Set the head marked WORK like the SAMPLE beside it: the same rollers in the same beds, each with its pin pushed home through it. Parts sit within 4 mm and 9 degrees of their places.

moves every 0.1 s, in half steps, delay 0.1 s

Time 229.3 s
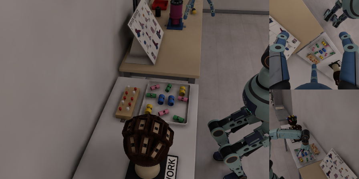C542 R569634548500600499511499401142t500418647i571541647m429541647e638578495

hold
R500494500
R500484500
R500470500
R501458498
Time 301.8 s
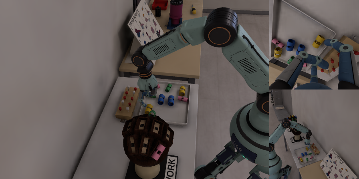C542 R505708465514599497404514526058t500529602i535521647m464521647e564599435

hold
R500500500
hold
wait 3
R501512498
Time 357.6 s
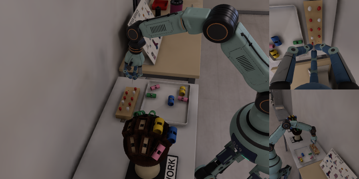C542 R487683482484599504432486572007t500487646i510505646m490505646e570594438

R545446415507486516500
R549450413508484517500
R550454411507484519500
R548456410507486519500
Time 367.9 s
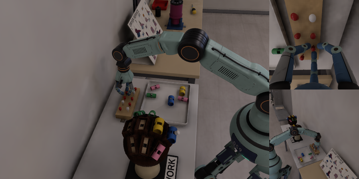C542 R473717492500600500427500569021t500481646i516509646m484509646e546625453

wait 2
Rt500505500i496498500m504498500
hold
Rt500505500i496498500m504498500
Rt500505500i496498500m504497500
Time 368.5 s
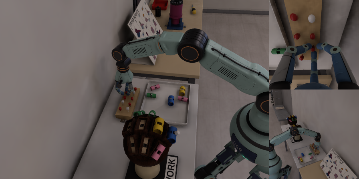C542 R473717492500600500427500569013t500485647i513507647m487508647e546625453

Rt500506497i492496496m508495496
Rt500510494i488493492m513491491
Rt500508495i491495494m512492492
Rt500509495i491495494m512491492
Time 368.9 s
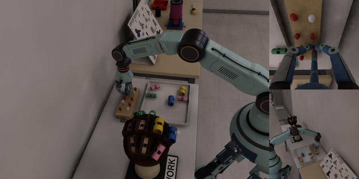C542 R473717492500600500427500569008t500487646i509504645m489508646e546625453

Rt500512493i488494492m515489489
Rt500514493i486493491m517488488
Rt500514493m517487488
Rt500514492i485493490m517487487
R500494500
R500484500
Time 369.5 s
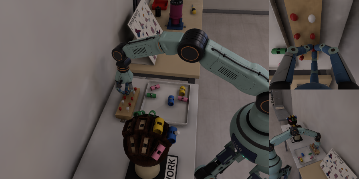C542 R473716492500600500427500569007t500487645i508504644m489507645e546625453

R500470500m517486487
R500454500
R502444492496498500500
R505438477489496498500
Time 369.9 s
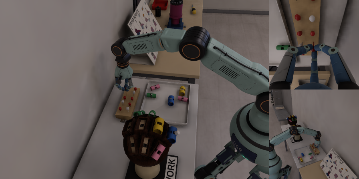C542 R473705490500600498427502568007t500487645i508504644m489507645e548622452

R508432460484494495500
R512430446480492495500t500516491i484492490m519485485
R514430436477490495500t500518489i482491487m522483482
R515434430475488494500t500520488i479489485m524481480
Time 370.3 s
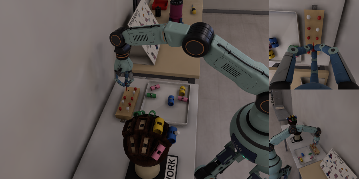C542 R476692480503599485423512563007t500488645i508504644m489507645e551617450

R516438425473488495500t500521487i478489484m525481479
R515440422470490496500
R517442423470490496500
R517444423470488496500
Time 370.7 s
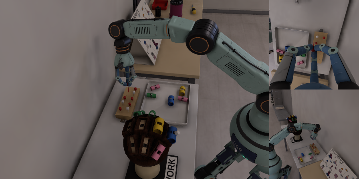C542 R480677460509593464419528551006t500488645i507504644m489507645e553612447

R516444421469488497500
R517446419469488497500
R517448419471490498500i479489485m525480478
R517450419471490498500
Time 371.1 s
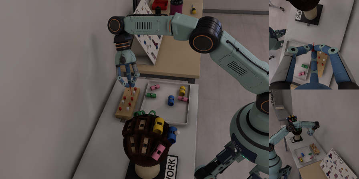C542 R483666445513584447416537539006t500488645i507504644m489507645e555609443

R517452419472492499500
R515458422475492499500
R515464427478494501500
R512474435481496500500
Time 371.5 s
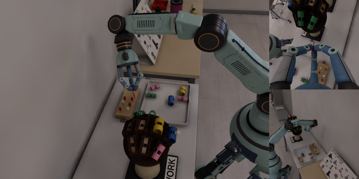C542 R487655425516572433413543525006t500488645i507504644m489507645e558604438

R513484445486496501500t500519488i482491488m522481481
R510496457490496501500t500515492i488495493m517483486
R507504469493498500500
R504510482
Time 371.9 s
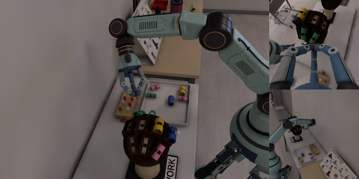C542 R489654416518567428413545520007t500487646i508504644m489506645e560602434

R502508489
hold
hold
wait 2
Rt499516491
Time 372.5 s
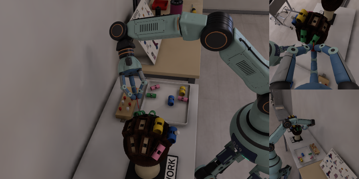C542 R489655415518567428413545520007t500487646i507504644m489506645e560601434

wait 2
R499504497501498498500
R500508493502496497500t499516490i489495493m518483485
R500512488502496497500
R501514484
R502516482
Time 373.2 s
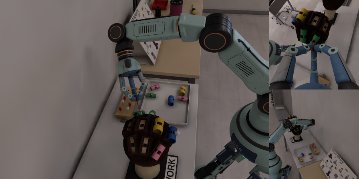C542 R489657414521568429413546519007t500487645i508504644m489506645e559602433

R504516482
R505514484t499517491i489495494
R505514484t499518490i488494493m520483483
R502514485t499517491i490495495m518483485
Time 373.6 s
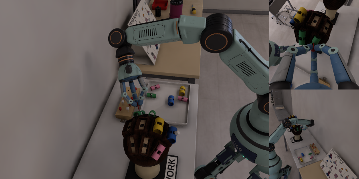C542 R490660410521568429413546519007t500487645i508504644m489506645e560601431

R503514483t499519489i487493492m521482482
R503514483t499521487i484492490m523481479
R504514486t499523486i481491488m526480477
R504510490t499523485
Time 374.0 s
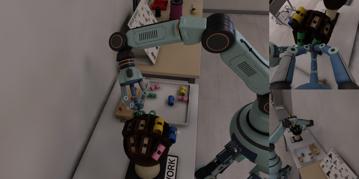C542 R490662407521568429413546519006t500487645i508504644m489506645e560601430

Rt499522486i482491488m525480478
R499504497t499522486
R498502499
hold
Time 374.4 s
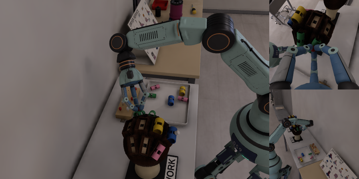C542 R490663407521568429413546519006t500487645i508504644m489506645e560601430

R501502498
hold
hold
R500500500t499517490i486493492m520485484
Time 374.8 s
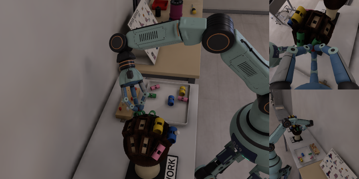C542 R490662407521568429413546519007t500487645i508504644m489507645e560601430

R499498502t500506497i495498498m507494496
Rt500499500i501500500m499500500
Rt500497500i502501500m498501500
hold
R501498503
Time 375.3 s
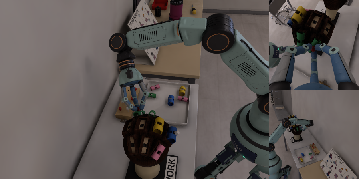C542 R490662407521568429413546519012t500484645i510505644m487508645e560601430

R499492509
R497486517503500499500t500501500
R493482531504500500500i502502500m499500500
R492480544506500501500t500499501i504503501m498501501
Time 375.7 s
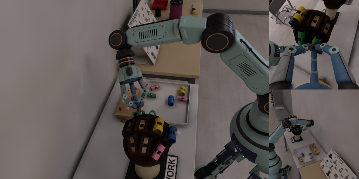C542 R489659413521569431413546520013t500485645i511506644m486508645e560602432

R493492561510500504500t500497501i505503502
R494508574514500504500t500497501m498501501
R492524585518500504500i503502501
R495534588520500505500
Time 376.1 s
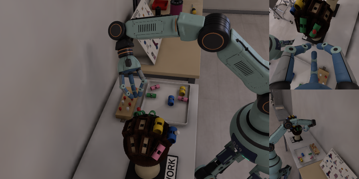C542 R488661427519576438412541524019t500482646i515509646m485509646e558604437

R496540589522500506500m499501500
R498542588524500507500
R498546588525500506500
R498548588526500507500
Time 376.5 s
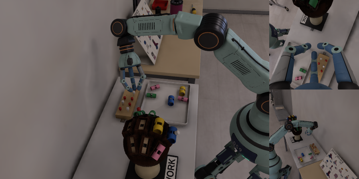C542 R487672450515587453410532531021t500482646i516510646m484510646e557606443

R498548583525500509500
R500550584526502507500
R499552582526502507500
R498554583527500510500
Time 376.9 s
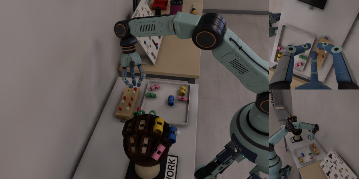C542 R487684469509595471409520536021t500482646i516510646m484510646e557607446

R498554583525500509500
R497556581525500506500
R498560579525502506500
R499560574524502507500
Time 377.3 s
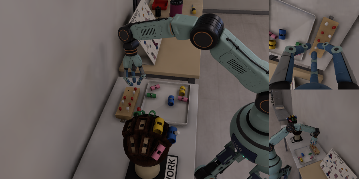C542 R487695485505599486408510539021t500482646i516510646m484510646e556610450

R500556566519500507500
R499556558516500505500
R498554541514500504500
R499552525510500504500
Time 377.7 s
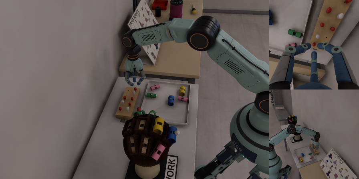C542 R486707498501600498408502540021t500482646i516510646m484510646e554614454

R499544509
R501540503
R500530500
R500518500
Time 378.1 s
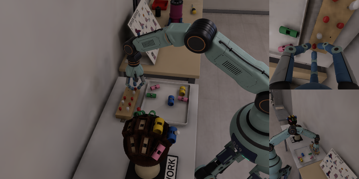C542 R486716500500600500408500540021t500482646i516510646m484510646e553617455

R500508500
hold
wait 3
Rt500504500i496498500m504498500
R497500501
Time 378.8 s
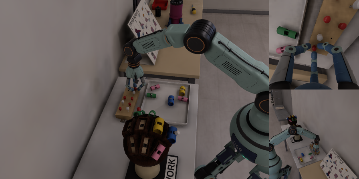C542 R486717500500600500408500540017t500484646i515509646m485509646e552617455

Rt500504500i496498500m504498500
Rt500504500i496497500m504497500
Rt500504500i496497500m504497500
Rt500507496i490494494m510494494
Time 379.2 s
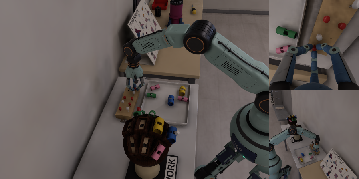C542 R486717500500600500408500540010t500487647i511507647m489507647e552618455

Rt500515491i480488486m520489486
Rt500517489i478487483m522487483
Rt500516491i480489486m519489486
Rt500516491i480488485m520488486
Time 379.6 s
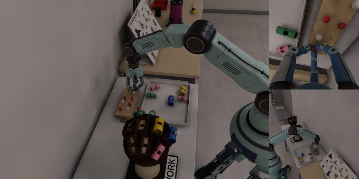C542 R486717500500600500408500540007t500488645i510506646m490506645e552618455

Rt500517490i479488484m521488485
Ri478488484
hold
Rm521487484
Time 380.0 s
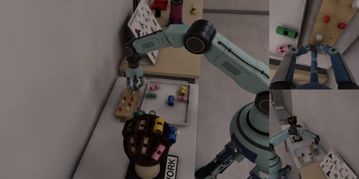C542 R486717500500600500408500540007t500488645i510506645m490506645e552618455

R500492500i478487484
R500478500
R501458498
R503438495
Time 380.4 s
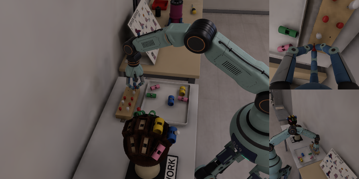C542 R486710499500600500408500540007t500488645i510506645m490506645e553616455

R508418486
R517404476
R527402460
R535408444
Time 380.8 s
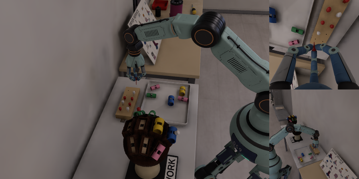C542 R490692494500600500408500540007t500488645i510506645m490506645e561605449

R538416432
R542420420
R544430414503496499500
R545438408508492502500
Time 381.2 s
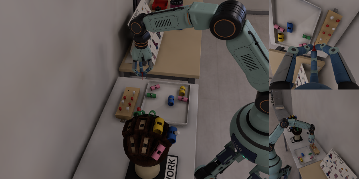C542 R498675478499600501408499539007t500488645i510506645m490506645e573591436

R544444402512488503500
R541448399516484505500
R539452395518480504500
R539458395521478504500
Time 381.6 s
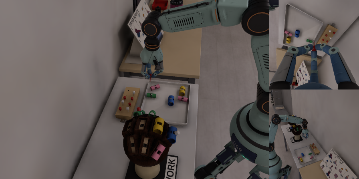C542 R507663456494599513404491527007t500488645i510506645m490506645e592581421

R535464394521478504500
R532466391521478504500
R529470389524476503500
R526476385527476502500
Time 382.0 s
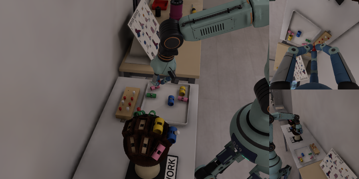C542 R515654429486594532401484504007t500488645i510506645m490506645e608577416

R523480383526476500500
R521484382526476500500
R516488383527478498500
R513490384528478496500
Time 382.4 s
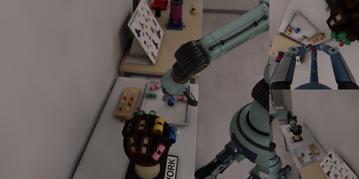C542 R519651407480586547402485486007t500488645i510506645m490506645e608577416

R509494379528478496500
R505500381528480496500
R501504381529482495500
R496508380528482493500
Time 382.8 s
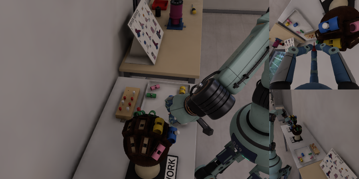C542 R520650380474574561406493468007t500488645i510506645m490506645e596582403

R493512385525484494500
R487516391525486494500
R482522404522488495500
R479528419519490495500
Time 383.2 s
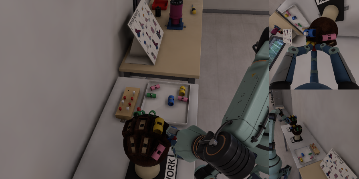C542 R518653357469563571410504457007t500488645i510506645m490506645e586595383

R478530444514492497500
R477530472511494497500
R480526495
R484520507503498499500
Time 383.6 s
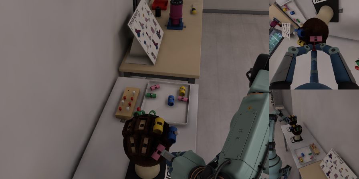C542 R513659349468558575412510454007t500488645i510506645m490506645e581604373

R492512509
hold
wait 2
Rt500518489i479486484
hold
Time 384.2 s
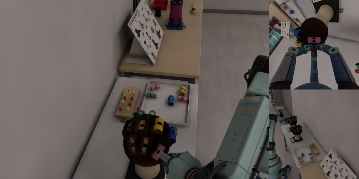C542 R512660350467557575412510454007t500488645i510506645m490506645e581604373

hold
R498502503502500501500
R495504509503500502500
R493508515
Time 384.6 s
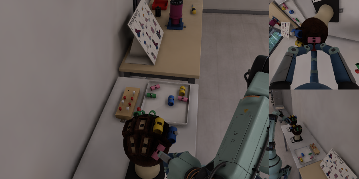C542 R512660351467556576412510454007t500488645i510506645m490506645e580604374

R492512516502498501500
R492512516
R492512516
R492512516
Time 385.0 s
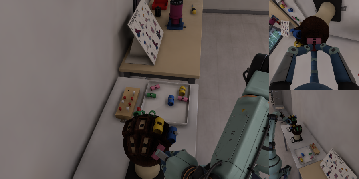C542 R510663354466555576412510453007t500488645i510506645m490506645e580603375

R492512516
R492512516t500519489i478486483m522487484
R492512516
R491514518t500519488i477486482m522486483
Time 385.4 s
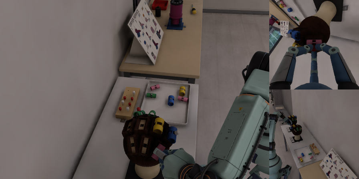C542 R509665357466555576412510453007t500488645i510506645m490506645e580602376

R492512516
R493508512
R496506507t500520488m523486483
R498502503i476485481m524486481
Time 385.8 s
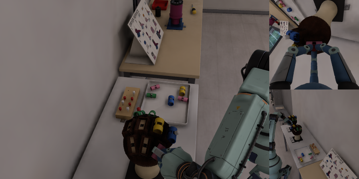C542 R508666359466555576412510453007t500488645i510506645m490505645e579602377

R499500502t500521487
R500500500i475485481
Rm524485481
hold
